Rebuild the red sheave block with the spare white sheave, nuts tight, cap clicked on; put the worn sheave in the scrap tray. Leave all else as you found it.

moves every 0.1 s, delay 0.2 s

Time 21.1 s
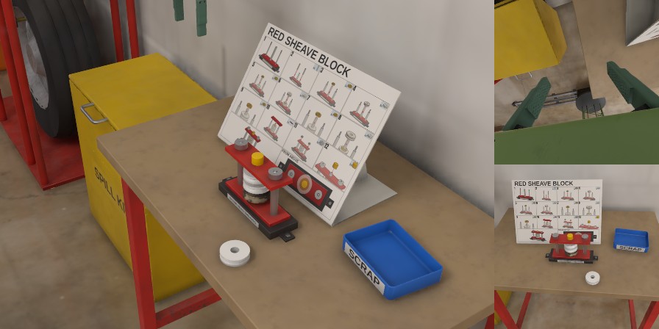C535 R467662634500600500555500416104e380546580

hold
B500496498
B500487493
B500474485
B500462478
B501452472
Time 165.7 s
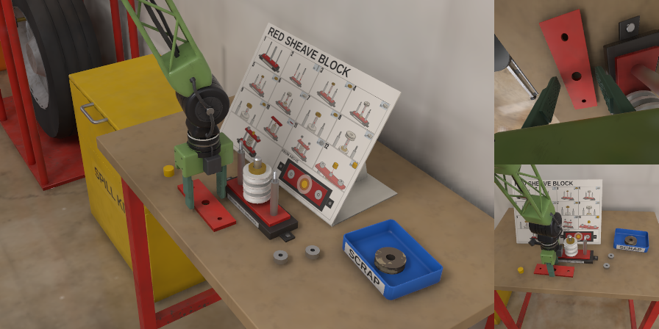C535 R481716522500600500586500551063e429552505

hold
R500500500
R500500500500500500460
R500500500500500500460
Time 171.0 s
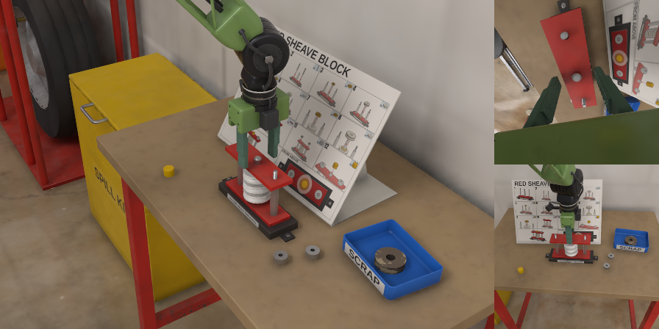C535 R509683518500600500583500556058e424544494

R513500452500490500490
R513513452500490500500
R512522454500490500500
R510531460500490500500
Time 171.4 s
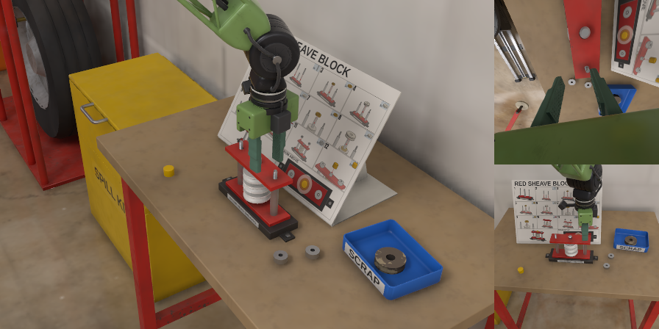C535 R514681500500600500574500567040e427544482

R509540467500490500500
R506545476499490500500
R504544484499491500500
R503537492500493500500
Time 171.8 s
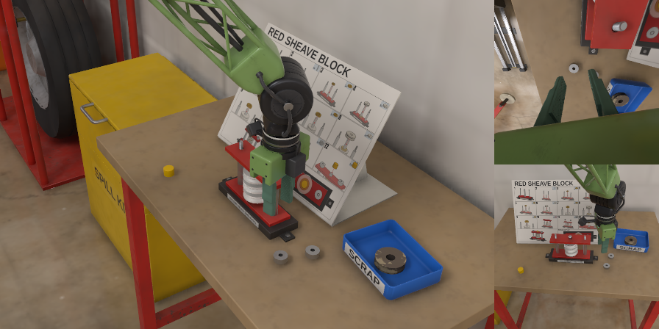C535 R518698482500600500562500579040e436553474

R501526496500495499500
R500512499500497499500
hold
R500500500
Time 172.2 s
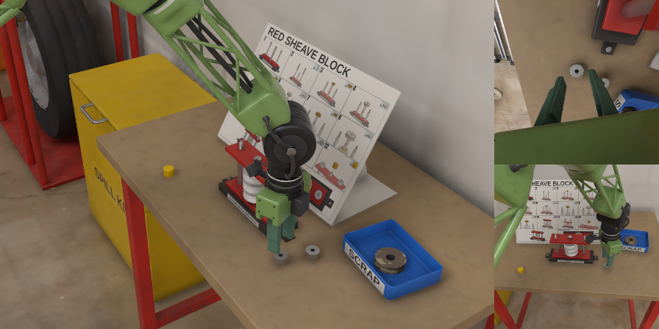C535 R519709480500600500555500583040e442560473

hold
R500501500
R500510500
R500519499
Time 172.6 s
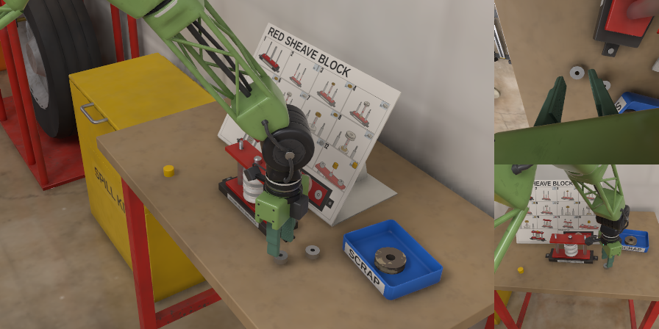C535 R519710480500600500555500584040e442560474

R500522499
R500517500
R500508500
R500503500
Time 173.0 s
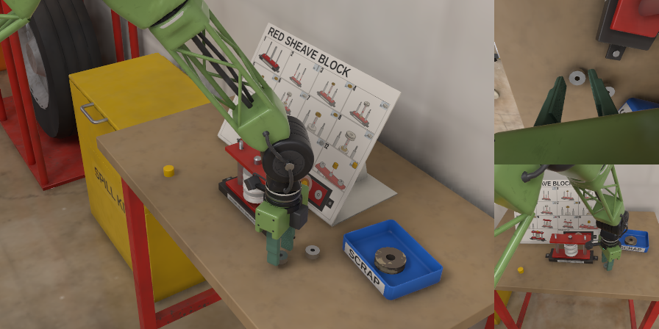C535 R519717480500600500555500584040e445565474

hold
R500500500
R500500500500500500460
hold
